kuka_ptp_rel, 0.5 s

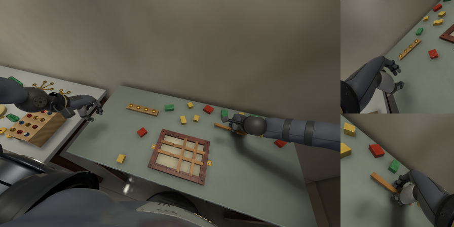R joints 87 40 -125 102 -148 49 -84, 558 -195 27, 0 -1 -100, 100 -1 0, 9, tips 16 34 124, 24 59 125, 7 57 126, -10 40 61, -20 37 58. L joints -7 130 -45 128 117 9 -9, 358 437 164, 0 0 -100, -99 17 0, 25, tips 15 -27 125, 24 -67 125, 6 -67 125, -10 -40 66, -21 -39 60. Torso joints 780. Base. Camera 122 21 633, 58 17 -80, 28 -96 0

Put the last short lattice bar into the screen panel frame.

R: PTP_REL {A1 3.83, A2 1.54, A3 2.02, A4 10.43, A5 2.69, A6 -4.88, A7 -16.63}
R: GRIP(0.0)
L: PTP_REL {A1 0.08, A2 -0.18, A3 0.06, A4 -0.18, A5 -0.09, A6 -0.24, A7 0.06}
